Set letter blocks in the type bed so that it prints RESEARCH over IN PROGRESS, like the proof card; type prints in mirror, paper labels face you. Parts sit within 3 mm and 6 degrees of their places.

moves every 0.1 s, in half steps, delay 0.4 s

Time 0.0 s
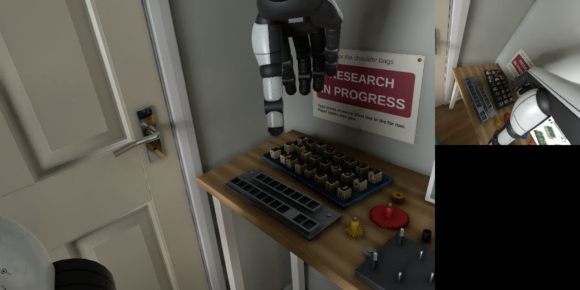C527 R526546378500600499537501593137t521485675i530648677m506649678r482650673l460647646e424495305

hold
Ri499500500m500498500
Ri497500500m500473498r500485502l500497502
Ri494500500m501437479r501441491l502469509
Ri493500499m502422446r502416458l509424494
Rm503443438r503428424l511413455
Rm502475455r501466433l506444432
Rm501495482r501493463l502483450
Rm500498491r501500491l501500480
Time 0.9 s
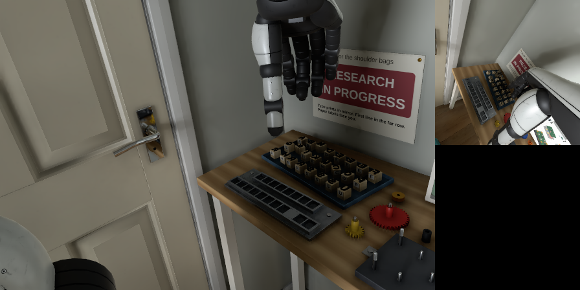C527 R526546378500600499537501593120t521485675i525648677m506602667r483610671l461628653e424495305

Ri499501500m500500494r501500497l501501494
R502516502t500506501i499496500l501501495
R504542506500502500500t500511501i500490500
R513572515500508500500t500513501i500488500
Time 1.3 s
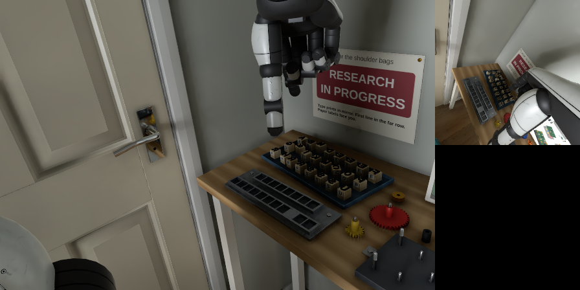C527 R526546378500600499537501593097t521484675i522643678m509562611r485557596l469554590e424495305

R522598527500514500500t500513500i500489500
R532596540500520500500t500513500i500488500
R535576546502524498500t500513500i500488500
R537546550502526496500t500513500i500489500
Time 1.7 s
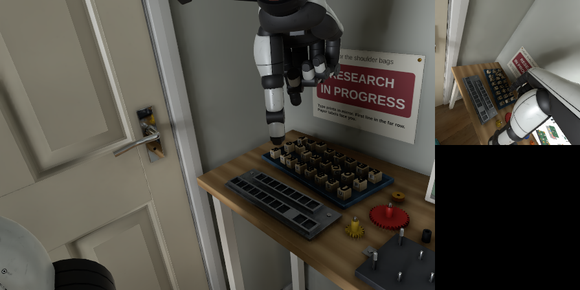C527 R526552379500600499538501592085t522493676i521635678m509562606r486557594l470555585e425495305

R539518552502526496500t500512500i500488500
R541500552502526496500t500511500i500488500
R541498552502526496500t500510500i500488500
R539508552502526496500t500510500i500488500
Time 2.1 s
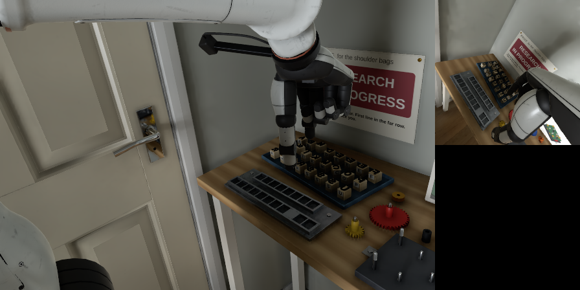C527 R533571388498600499552502585062t522509677i521621678m509562606r486557594l470555585e432494307

R539520550502526498500t500509500i500495500
R541534550502524498500t500510500i500494500
R541548552502524496500t500499500i500497500
R537558548502524496500t500502500i500492499m500500498r500500498l500500498
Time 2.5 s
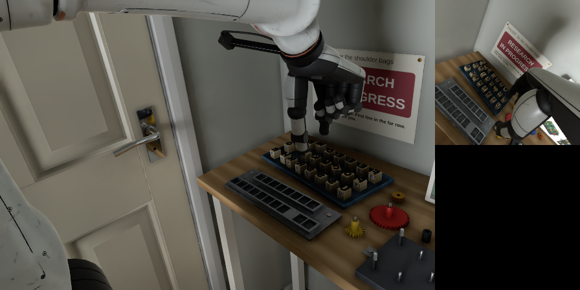C527 R543573400499600499568502573041t522522677i522606678m509562606r486557594l470555585e441492311

R532562542502522496500t500501500i500498500m500500499r500501500l500500499
R524562529502516496500t500505500m500500501r500500501
R513556517500508496500t500505500m500500501l501500501
R506544506t500504499i500495499r500500499l501500500
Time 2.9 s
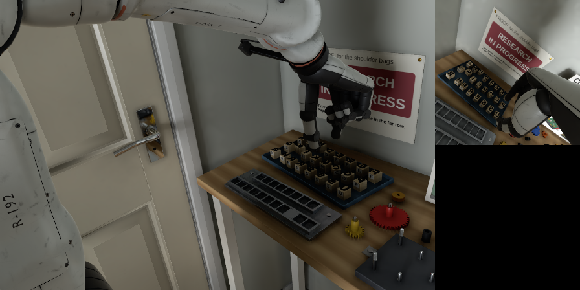C527 R551582411498600499580502560030t522529677i522600678m509562606r486557594l470555585e452492319

R502530500502502498500t499502500i499499500r500501500l501500500
R500516498i499500500r500501500
Rr500500501
hold
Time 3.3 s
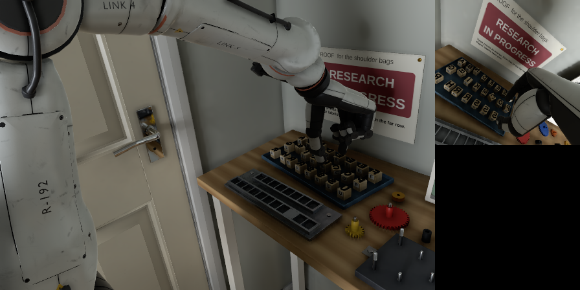C527 R556595417499600499586501551025t522534677i522599678m509561605r486557594l470555584e461494328

hold
hold
hold
hold
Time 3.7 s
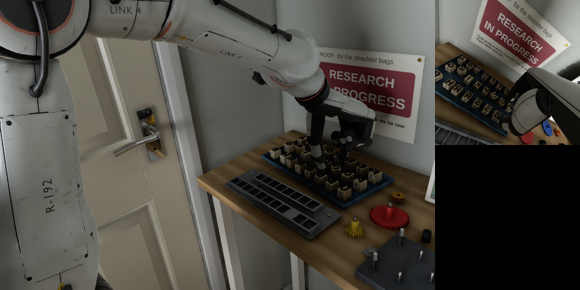C527 R556598417499600500586500551024t521535677i521598678m509561605r486557594l470555584e462494329

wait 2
R498506496
R498514496
R496524494498502500500
R496528492
R496524492
R498520494500502500500t501503500i500496500
R498518496t501505500i500494500
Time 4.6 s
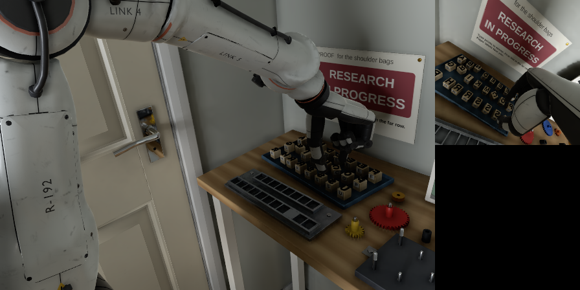C527 R556600416500600500586500551024t521535677i521598678m509561605r486557594l470555584e462494329

R498518500t500505500
R498520500t500501500i500498500
R500522498t500505499i500494499m500500499r500500498l500500499
R500518498t500501500i500497500m500501500r500500499l500500501
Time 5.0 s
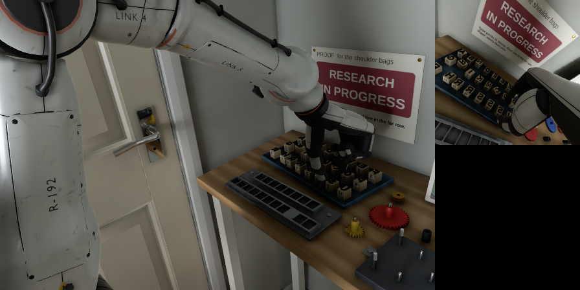C527 R555606415499600499587501550023t521535677i521598678m509561605r486557594l470555584e463494330

R500512498t500507500i500494500
Rt500508500i500496500r500500501l500500501
Rt500504500i501494500m500500501
Rt500499500i500497499
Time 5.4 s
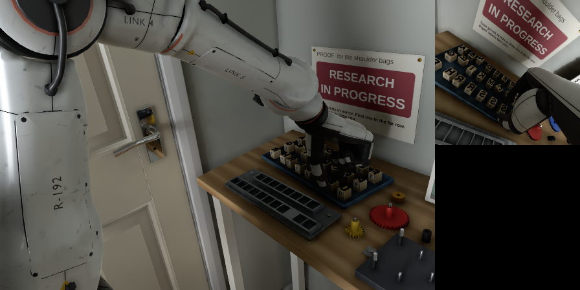C527 R555610415499600499587501549016t521540676i522592678m509561605r486557594l470555584e465495332

Rt500503499i501492498m500500499r500500498l501501498
Rt501510497i501490496m500499495r500500496l501501496
R498490498t501514496i501489496r500500496
R498478498m500500495r500500496l501501496
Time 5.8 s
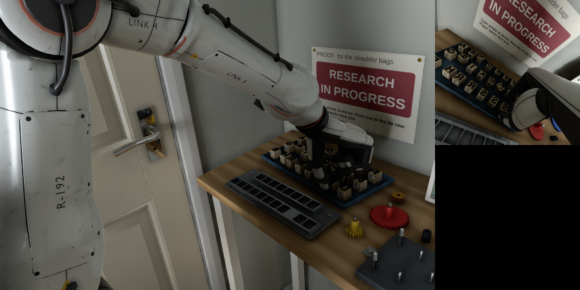C527 R555612415499600499587501549008t522546677i522588679m509562605r486557594l469555585e465495332

R500464500i502489497m500500495r500500496l501501496
R498458500r500500496
R490460497500498500500m500500496r500501496l500501497
R480466493500496500500m500500496r500501496l500501497
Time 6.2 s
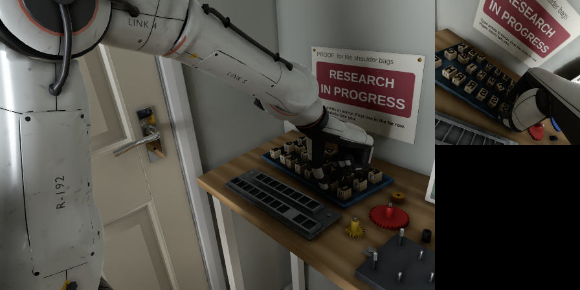C527 R555612415499600499587501549008t521545676i522585678m509562602r486557590l470556582e465495332

R455478487500494500500
R429492480498490502500m500500496r499501496l500501497
R417502477498488502500m500500496l500501497
R423504480500488500500
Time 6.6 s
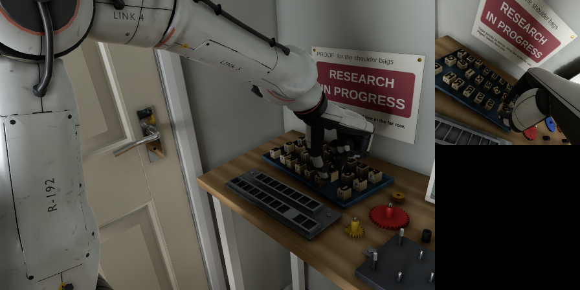C527 R555604415500600499587501550007t521546676i523586678m509562597r486557586l470557577e462494329

R445508487m500501497r500502498
R470510492500496502500
R488512497
hold
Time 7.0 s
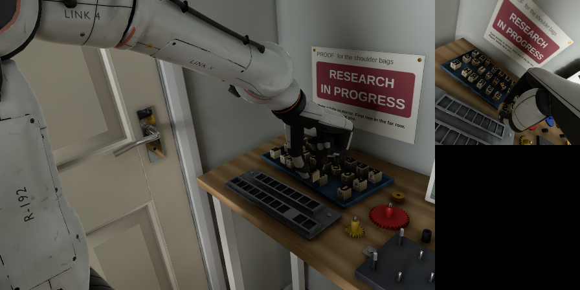C527 R541601411500600499583501555007t521546676i523586678m509562592r486558581l469559574e453492321

R498502498
R500500498500500502500
hold
hold
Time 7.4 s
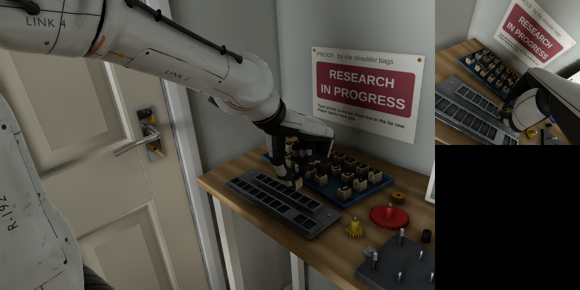C527 R533603409501600499581500559008t521546676i523586678m509563589r486560580l469559573e449492317

R500508500500502500500
R500518502500504500500
R500524502500504500500
R500522500t502512497m500501500r499501499
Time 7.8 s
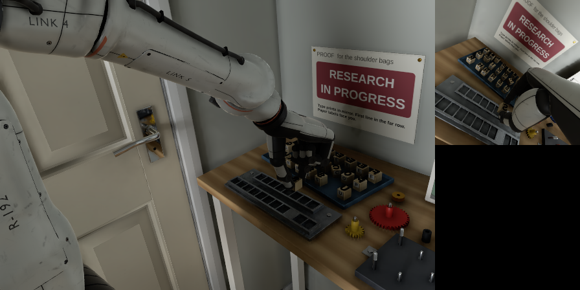C527 R533603409499600499581501559008t521546676i523586678m509563589r486560580l469559573e449492317

R500520500500502500500
R500518498t502509498i501491498
R500514498t500503499i500497499m500499500r501500500
R500508498t500499500i500501500
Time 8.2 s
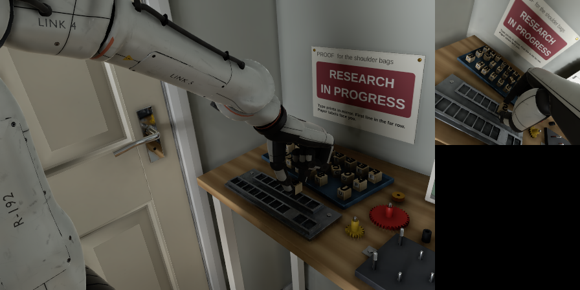C527 R533607410499600499582502557008t521546676i523586678m509563589r486560580l469559573e451492319

R500504500t499498500
Rt500498500i500502500
Rt500498500i500502500
Rt500495500i500507500m500500503r499499502l500499502
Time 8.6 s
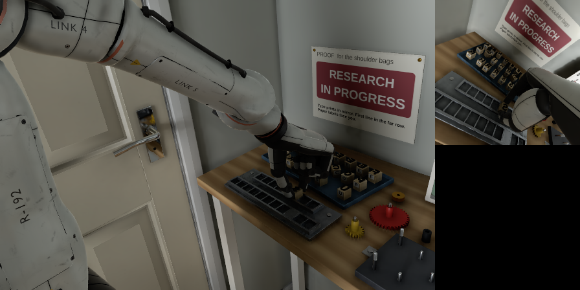C527 R533611410499600498583502556008t522546676i522586678m510564589r486561579l469559572e452492321

Ri499506500m500496505r500496504
Rm499499509r499498508l501497507
R500496498m499500506r500499506l501498505
R500488498m500500505r500500504
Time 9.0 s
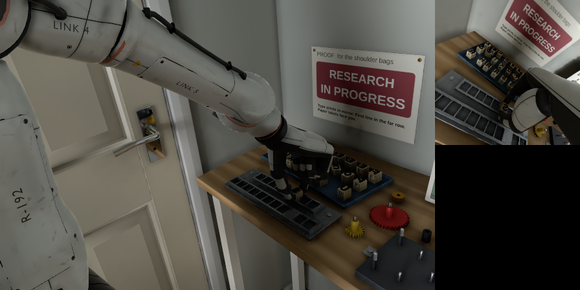C527 R533612410499600498583502556012t521543676i522588678m510563589r487560579l469559572e452492321

R498480498t500496501i500503500m500502506r500500503l501498504
R498470498r500500503
R502464502t500497500m500502505r500500503l501499503
R508466504m500500503r500500503l500500502
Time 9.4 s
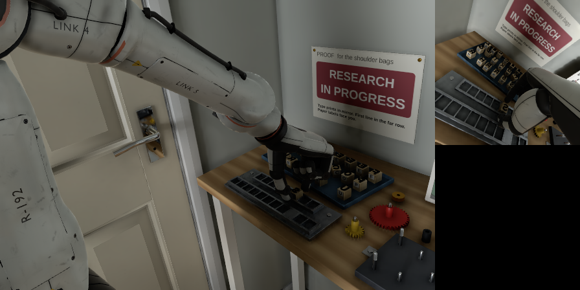C527 R533612410499600498583502556018t521539676i522595678m509561597r486558587l469556578e452492321

R519474513500504500500r500500503l500501502
R540486530500510500500m500499502
R556498543500512500500r500500502l500501501
R563504548500512498500
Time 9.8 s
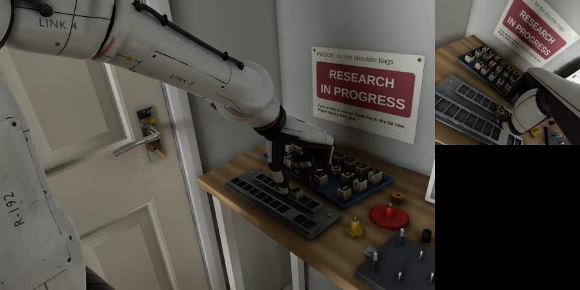C527 R533606410499600499583501556024t521535677i522598678m509563603r486557590l470554582e450492318

R556506541500512498500
R538510528500510498500
R519514513
R508510504
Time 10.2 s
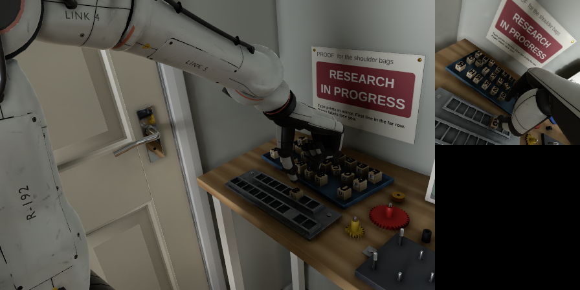C527 R541602416499600499586502551024t521535676i522598678m509561605r486557593l470555584e456493325

R502506500
R498502498
hold
hold
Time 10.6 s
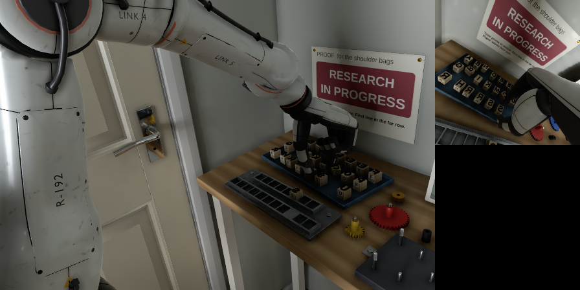C527 R550605423499600498589502545024t521535676i522598678m509561605r486557594l470556584e463495333

R500508498500502500500t500501500i499498500
R500516498t500504500i499494500
R500522500500502500500i500494500
R500522500t500506500i500492500
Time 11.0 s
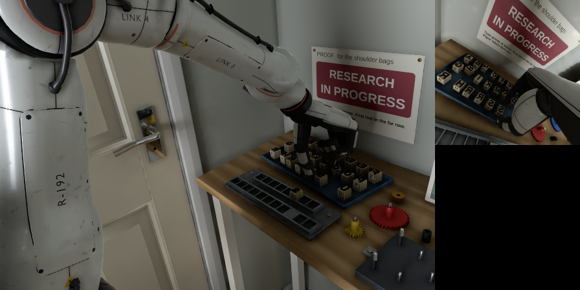C527 R551606423499600498589501545024t521535676i522598678m509561605r486557594l470556584e463495334

R498518500t500510500i501493499
R498510498t500510500i501493500
R500504498t500503500i501494500
Ri500498500
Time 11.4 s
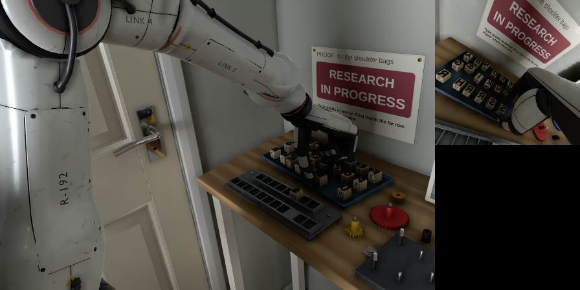C527 R551609423499600498590501544019t521538676i521594678m509561605r486557594l470556584e464496335

Rt501504498i501494497m500500498r500500498l501500499
Rt501511497i501491496m500499495r500500496l501501496
R498498498t501513496i501490496
R498488498t501512497i501490497m500500495r500500496l501501496
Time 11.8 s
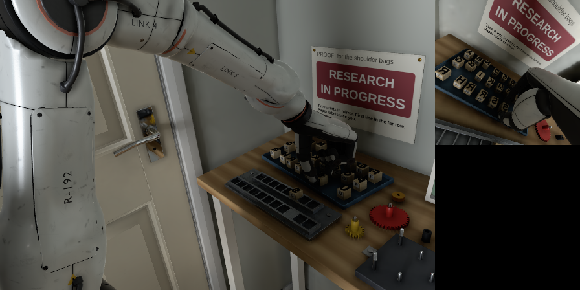C527 R551612423499600498590501544008t521546677i522588679m509561605r486557594l470556584e465496336

R500478498m500500495r500500496l501501497
R500464500r499500496l501501497
R498458500m500500496r499501496l500501497
R490458501m500500496r500501496l500500497
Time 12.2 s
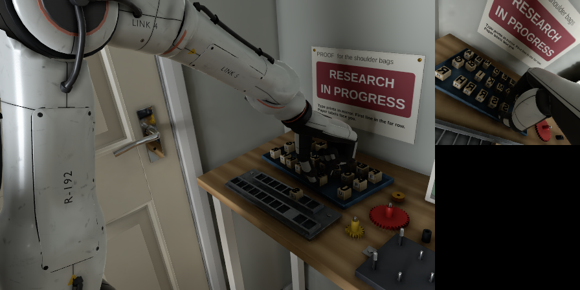C527 R551612423499600498590501544007t521546676i522586677m509561602r486557591l470556581e465496336

R478466503500498500500m500500496r500501496l500500497
R449480509500494500500m500500496r500501496l500501497
R421494514500492500500
R397498520500490500500m499501497r499502498l500501498
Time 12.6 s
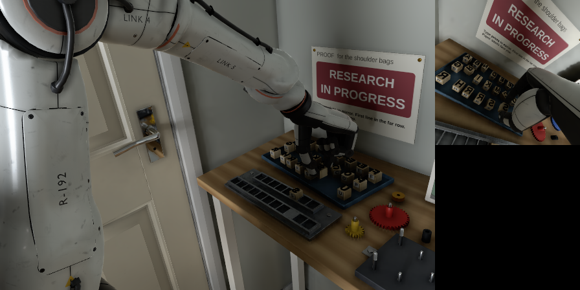C527 R551606423500600499590501544007t521546676i522586677m510561597r486557586l470558577e463495334

R380498523500488502500
R374500525500488502500m500502498r499502498l500501499
R377500523500488502500
R391502520500490504500
